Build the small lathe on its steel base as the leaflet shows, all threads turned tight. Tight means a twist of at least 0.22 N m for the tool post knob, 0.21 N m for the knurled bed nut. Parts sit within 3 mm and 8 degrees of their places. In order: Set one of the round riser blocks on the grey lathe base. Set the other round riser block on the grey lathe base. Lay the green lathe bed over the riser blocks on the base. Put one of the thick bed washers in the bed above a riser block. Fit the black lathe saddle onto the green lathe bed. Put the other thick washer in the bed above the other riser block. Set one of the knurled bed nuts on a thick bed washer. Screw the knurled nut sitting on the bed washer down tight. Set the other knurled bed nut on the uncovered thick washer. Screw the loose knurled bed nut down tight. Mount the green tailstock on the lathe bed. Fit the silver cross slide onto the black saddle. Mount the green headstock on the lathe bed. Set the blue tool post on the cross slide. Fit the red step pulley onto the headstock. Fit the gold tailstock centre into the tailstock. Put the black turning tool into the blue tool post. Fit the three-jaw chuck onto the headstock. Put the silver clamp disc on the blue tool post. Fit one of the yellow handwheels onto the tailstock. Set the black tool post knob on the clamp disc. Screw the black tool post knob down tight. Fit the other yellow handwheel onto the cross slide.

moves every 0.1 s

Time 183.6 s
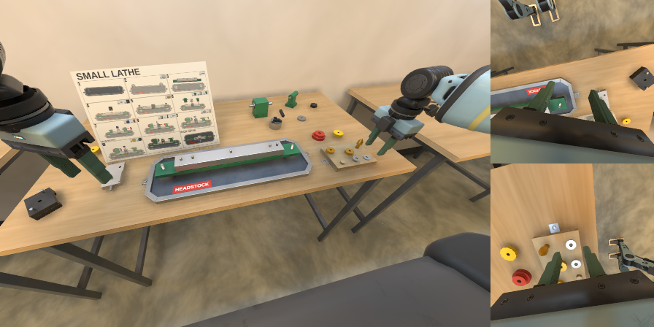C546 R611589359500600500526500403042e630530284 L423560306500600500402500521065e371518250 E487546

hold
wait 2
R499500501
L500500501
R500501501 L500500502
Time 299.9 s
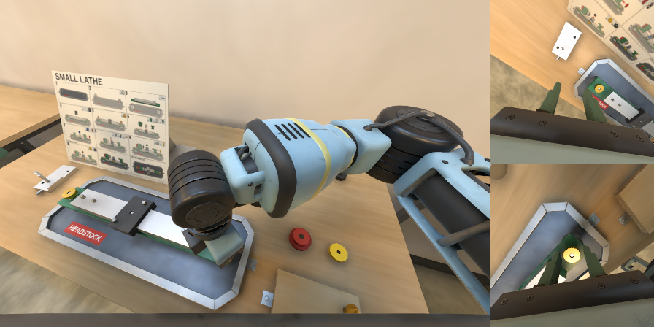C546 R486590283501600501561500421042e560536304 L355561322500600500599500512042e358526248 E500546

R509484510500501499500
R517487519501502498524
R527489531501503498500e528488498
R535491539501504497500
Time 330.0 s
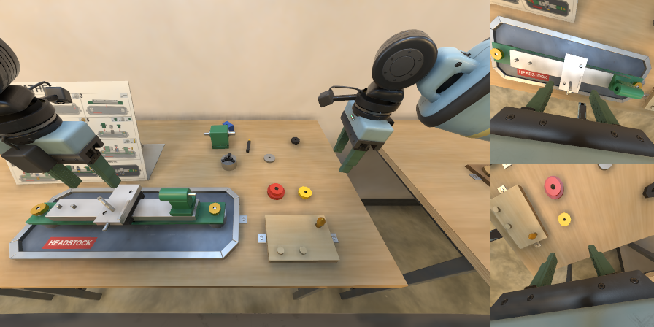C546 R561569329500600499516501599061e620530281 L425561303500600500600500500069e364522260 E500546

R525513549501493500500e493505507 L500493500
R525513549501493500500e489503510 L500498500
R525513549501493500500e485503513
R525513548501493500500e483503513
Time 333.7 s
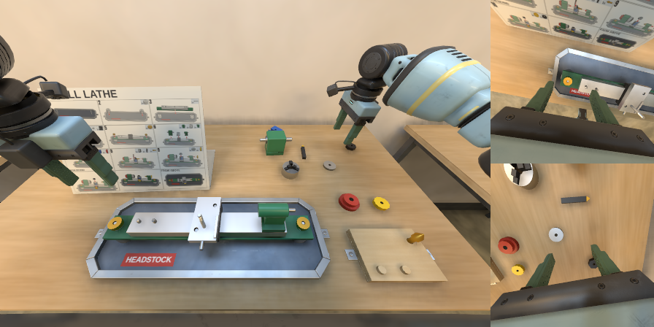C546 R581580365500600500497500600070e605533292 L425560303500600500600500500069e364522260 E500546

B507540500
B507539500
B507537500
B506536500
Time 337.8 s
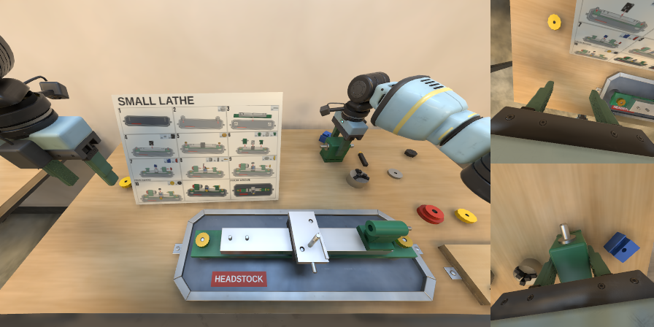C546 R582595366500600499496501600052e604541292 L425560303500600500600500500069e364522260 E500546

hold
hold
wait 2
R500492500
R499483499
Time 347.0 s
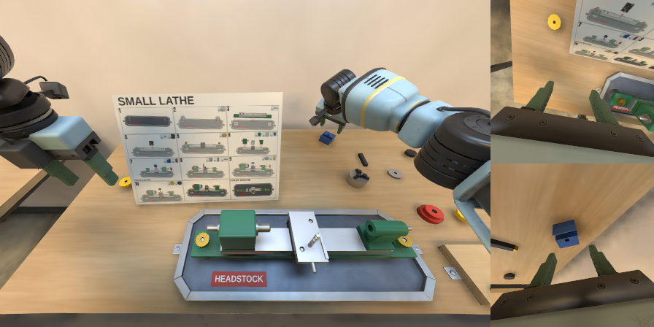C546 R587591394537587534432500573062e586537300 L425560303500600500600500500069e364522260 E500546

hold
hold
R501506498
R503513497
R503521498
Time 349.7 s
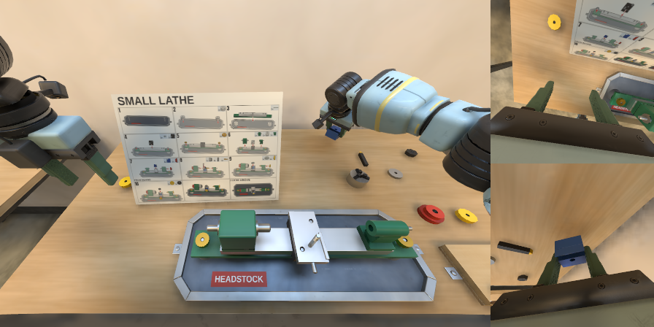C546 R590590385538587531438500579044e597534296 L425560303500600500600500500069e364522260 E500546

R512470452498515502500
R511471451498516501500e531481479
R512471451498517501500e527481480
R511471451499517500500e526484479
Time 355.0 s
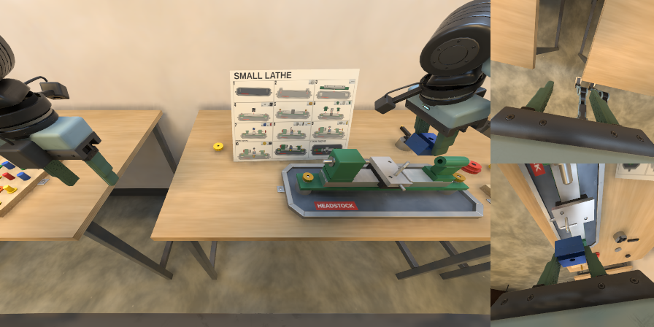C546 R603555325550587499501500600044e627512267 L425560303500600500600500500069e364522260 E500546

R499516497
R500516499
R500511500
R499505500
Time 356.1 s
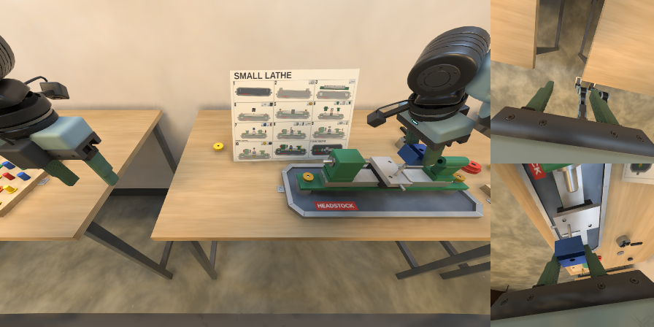C546 R603562324550587499501500600044e628515267 L425560303500600500600500500069e364522260 E500546

R503509501500499499500
R501508500
R500506500500500500500
R500505500
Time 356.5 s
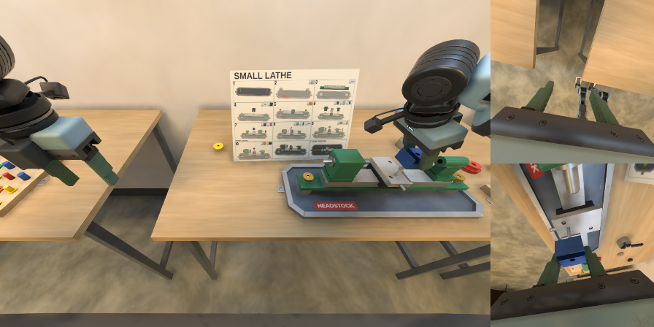C546 R604565324551586500500500600044e628516267 L425560303500600500600500500069e364522260 E500546

hold
hold
hold
R500506500
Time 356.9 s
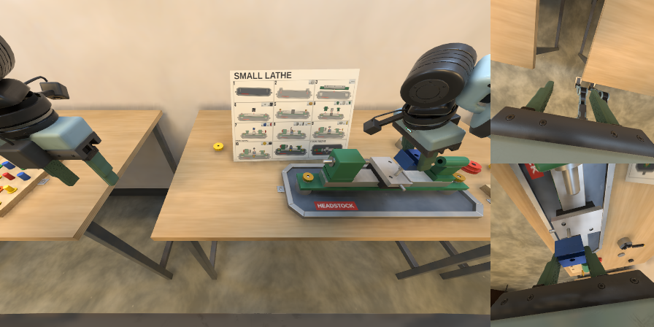C546 R604566324551586500501500600044e628516267 L425560303500600500600500500069e364522260 E500546

R500512500
R500518500
R500520500e500503501
R500518500e500502501
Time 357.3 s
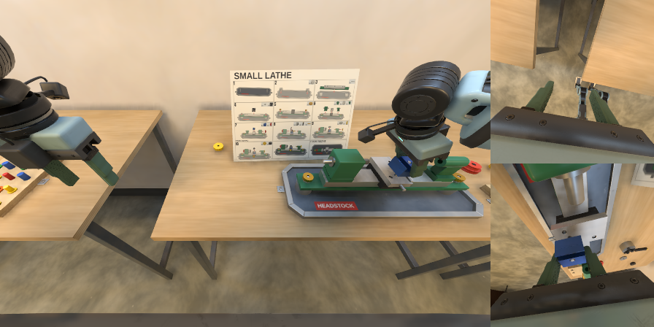C546 R604573324551586499501500600044e628518268 L425560303500600500600500500069e364522260 E500546

R500513500e500503501
R500509500e500506502
R500506500e500503501
R500503500
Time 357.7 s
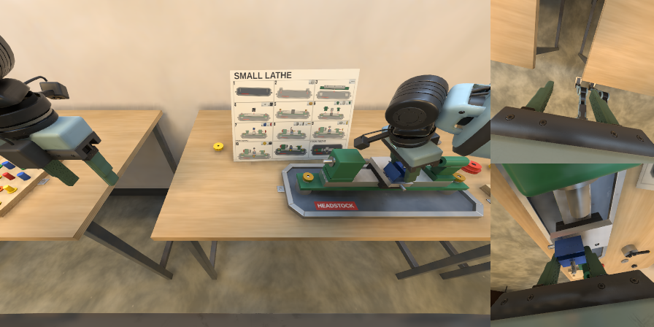C546 R604577324551586500501500600044e629520268 L425560303500600500600500500069e364522260 E500546

hold
hold
R500501500
R501501500499500501513
hold
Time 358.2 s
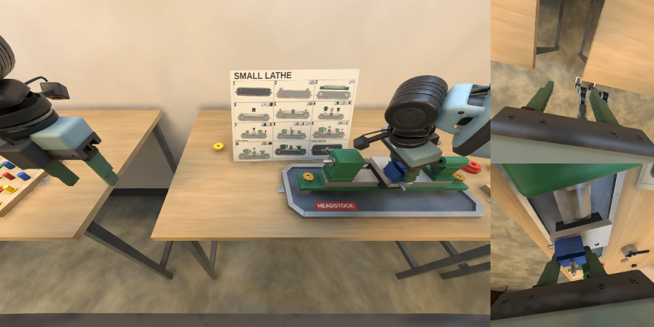C546 R604577324551586500500500600046e628520268 L425560303500600500600500500069e364522260 E500546

hold
hold
R499498500
R499490500
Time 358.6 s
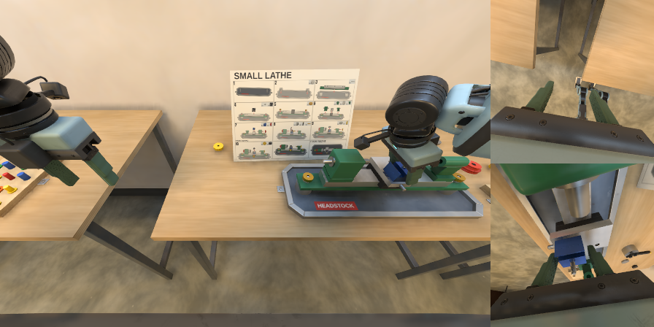C546 R604577324551586499501501600057e628520268 L425560303500600500600500500069e364522260 E500546

R502481500
R511476503501498500500
R522476507502495499515
R536480511502491499500
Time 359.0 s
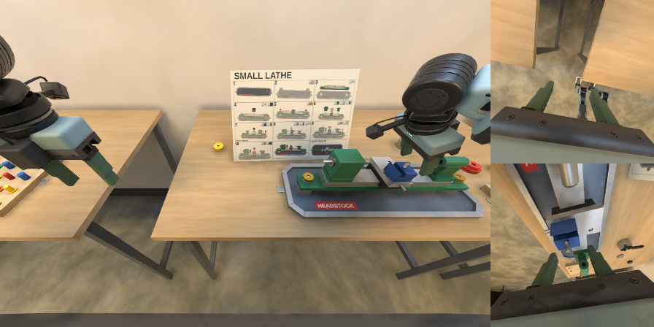C546 R607570325551586501499500600057e630518265 L425560303500600500600500500069e364522260 E500546

R547487514502489499500
R553492516502488498500e514504477
R554495517502488497500
R553497517503487497500
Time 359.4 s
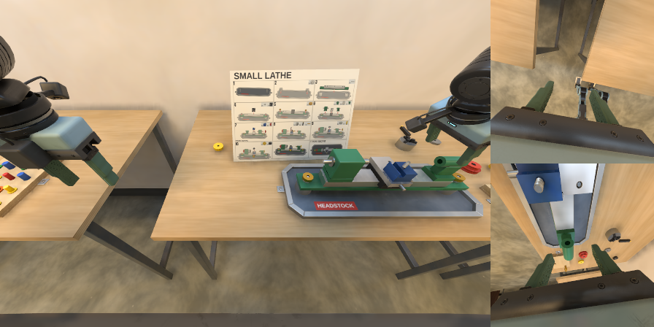C546 R630564332551585512481497598072e636520256 L425560303500600500600500500069e364522260 E500546

R553499517503487497500
R554499517503488496500
R554499517503488496500
R554499517503488495500e504504491
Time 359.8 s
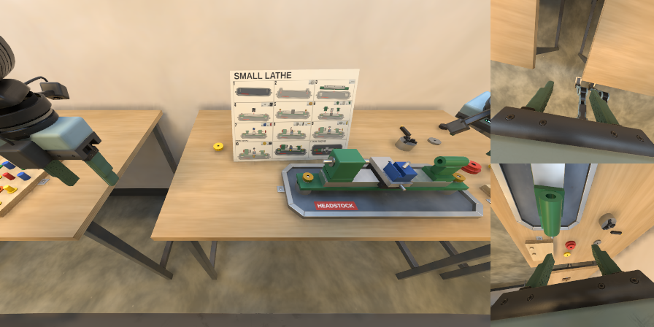C546 R653564339552582524463496593072e640524249 L425560303500600500600500500069e364522260 E500546

R553500517503488495500
R553500517503488495500
R554502517502489494500
R553507517502489494500
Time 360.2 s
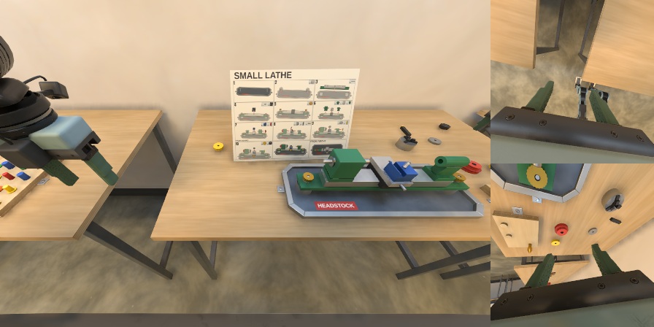C546 R676564345552578535448497585072e640526249 L425560303500600500600500500069e364522260 E500546

R550514517503489494500
R546523515503490494500
R541532514503492495500e494510518
R530540511502494496500e492511518
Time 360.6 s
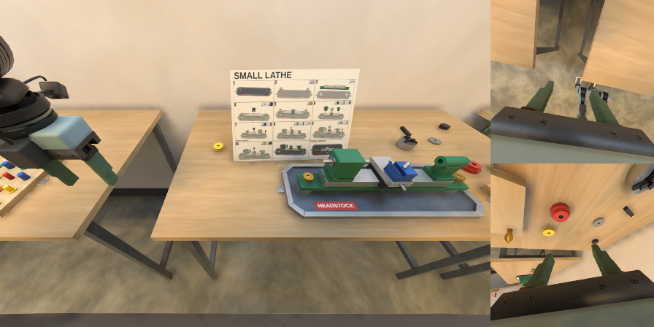C546 R696573351552573545436499576072e638529255 L425560303500600500600500500069e364522260 E500546

R520545508502496497500
R510541505501498498500
R504532502
R500517502
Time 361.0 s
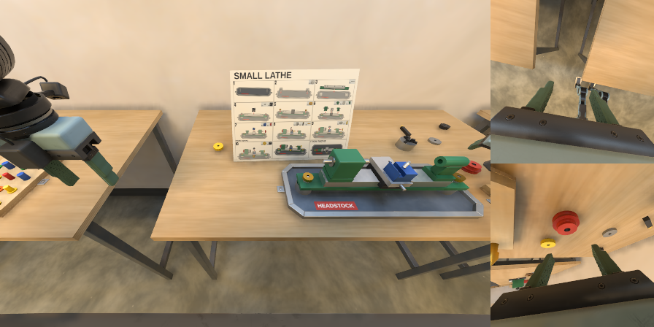C546 R702590353552571548432500574072e635536260 L425560303500600500600500500069e364522260 E500546

R500507501
R499502501
hold
hold
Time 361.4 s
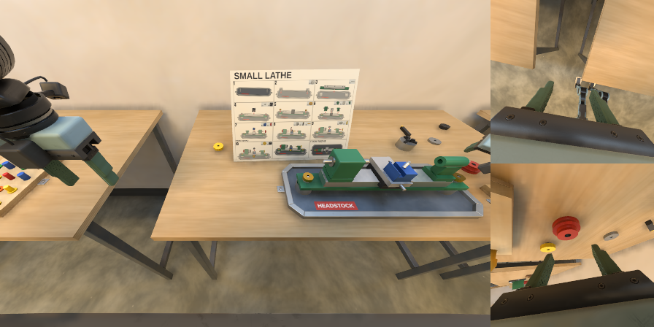C546 R702592353553570548433500574072e635537261 L425560303500600500600500500069e364522260 E500546

hold
R499507498
R498514497
R499521498
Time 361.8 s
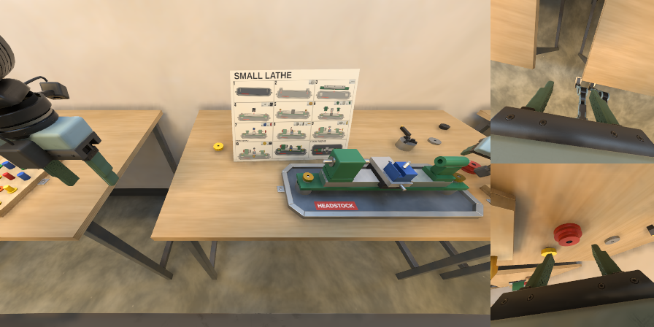C546 R701595352552570548433500574072e636538261 L425560303500600500600500500069e364522260 E500546

R500524499
R499521500
R499514500
R500506500
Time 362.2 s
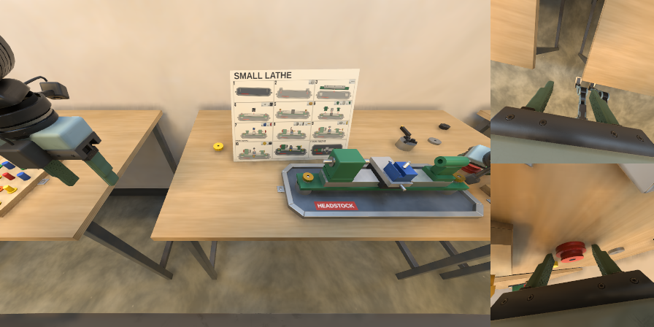C546 R701603352552570548432500574072e634541262 L425560303500600500600500500069e364522260 E500546

hold
R500501500
R500501500
R500501500500500501460
R500501500500500501460
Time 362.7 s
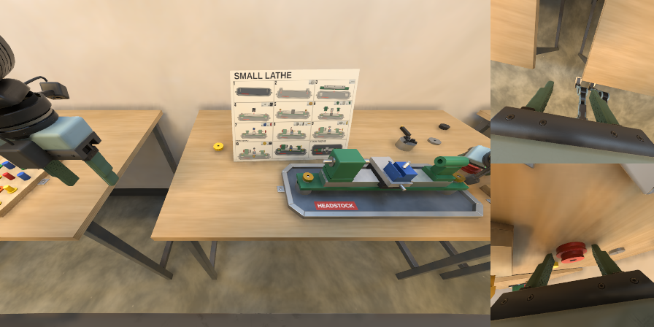C546 R701603352552571548433500574071e634542262 L425560303500600500600500500069e364522260 E500546

R500501500500500500460
R499501501500499500460
R499501501500499500490
R500501500500500500490
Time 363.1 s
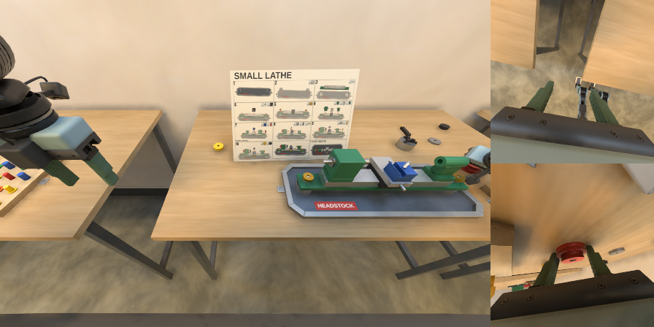C546 R701603352552571548432500573052e634542262 L425560303500600500600500500069e364522260 E500546

R500501500500500500490
hold
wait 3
R500490500
R500478500
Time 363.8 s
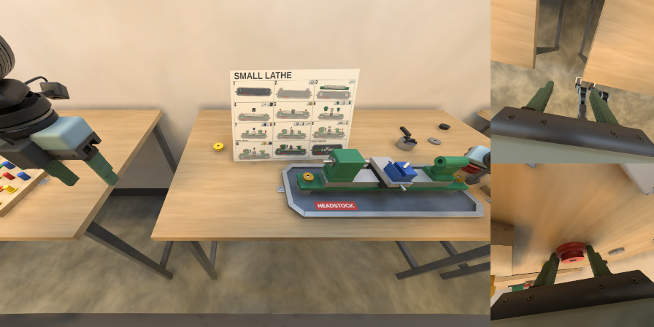C546 R701602352552571548432500573052e635541262 L425560303500600500600500500069e364522260 E500546

R499461500501501501500
R496450499501502501500e506476487
R492444498502504502500
R487446498503506504500
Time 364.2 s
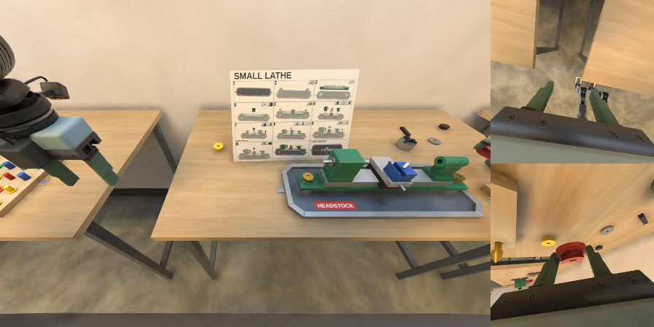C546 R699583352552571548435498576052e637533257 L425560303500600500600500500069e364522260 E500546

R481450497505510506500
R475453496507514508500
R467459495509518510500
R459466494512522512500
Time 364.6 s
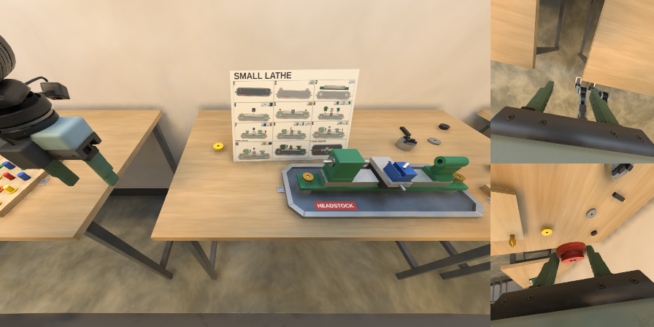C546 R689563350554572544452483586052e639527251 L425560303500600500600500500069e364522260 E500546

R453476493513526513500e501492494
R451485493514527514500e499490499
R450493493514527514500e499495501
R450498493515528513500e498497504
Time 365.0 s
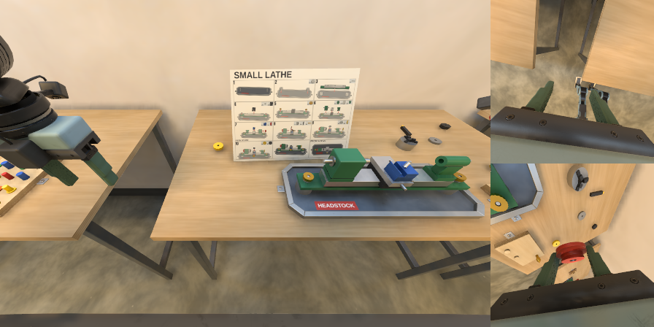C546 R669554347556573539492458591052e640524249 L425560303500600500600500500069e364522260 E500546

R450500493515529512500e496495508
R450503493515528512500e494494512
R449502493516528511500
R449502493516528511500
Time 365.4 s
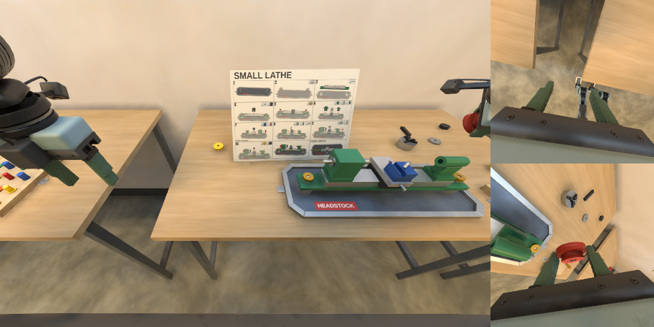C546 R648554344560573532535440572052e638521253 L425560303500600500600500500069e364522260 E500546

R449502493516529510500
R449502493516529510500
R449502493516529509500
R450502493516528508500e483492525
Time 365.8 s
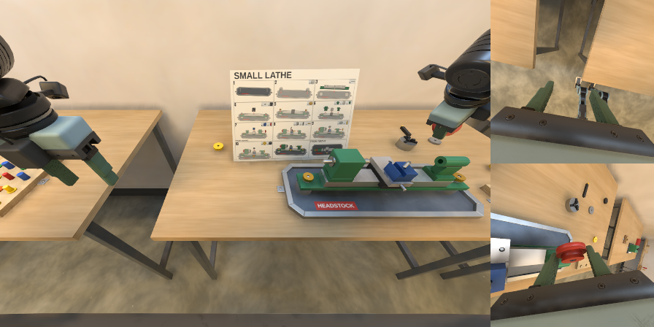C546 R629554342562574526563433539052e633520261 L425560303500600500600500500069e364522260 E500546

R449502493517528507500e480490526
R449501493518529507500e477484525
R450501492518529507500e473478524
R451500492518528506500e469472522
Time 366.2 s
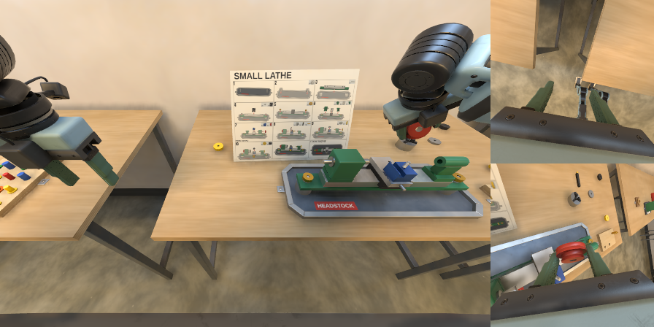C546 R605555338564574519576437486052e623513272 L425560303500600500600500500069e364522260 E500546

R451501492518529505500e464472522
R450500493518529504500e461473521
R451499493519529503500e460480521
R451499493519529503500e458481519
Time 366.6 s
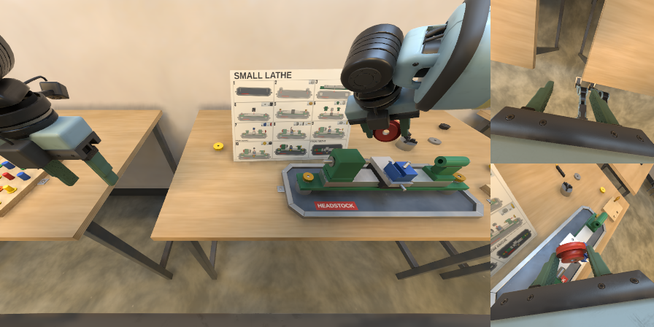C546 R584555335567573512564451440052e607502281 L425560303500600500600500500069e364522260 E500546

R451502492519528503500e457484517
R451501492520528502500e454484515
R452504492520528501500e452487513
R453506493520528500500e453494513
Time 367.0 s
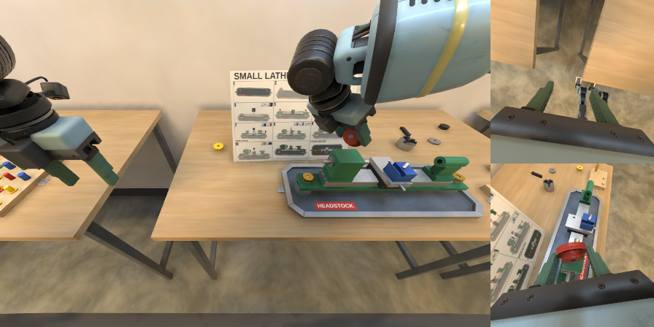C546 R563556332569572505533475409052e587496288 L425560304500600500600500500069e364522260 E500546

R458512494519526500500e459503513
R465517494517522500500e463502509
R480521496511515499500e474500504
R494521498506508499500e486502503
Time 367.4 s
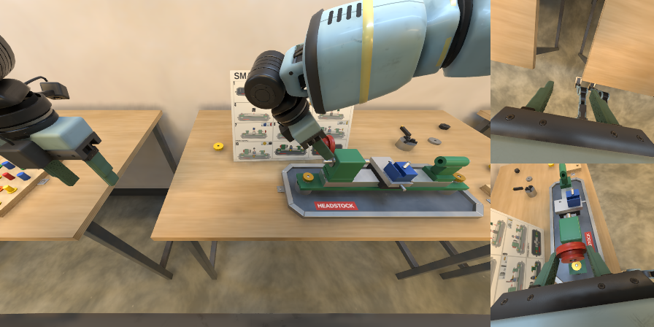C546 R548562330571571500502498400052e572496292 L425560303500600500600500500069e364522260 E500546

R500515499
R501507500
hold
hold
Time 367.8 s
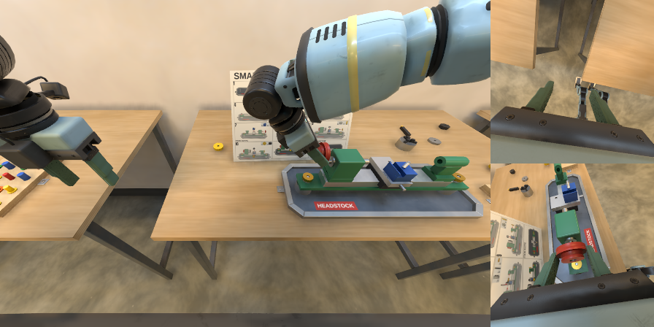C546 R548566330571571500500500400052e570497293 L425560303500600500600500500069e364522260 E500546

R500500500
hold
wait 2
R500506500500501500500
R500512501
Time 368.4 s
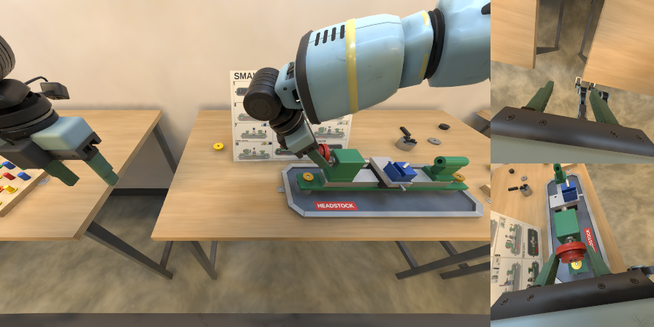C546 R548568330571571499499500400052e570498294 L425560303500600500600500500069e364522260 E500546

R501517502
R501518502
R503512500
R506505500
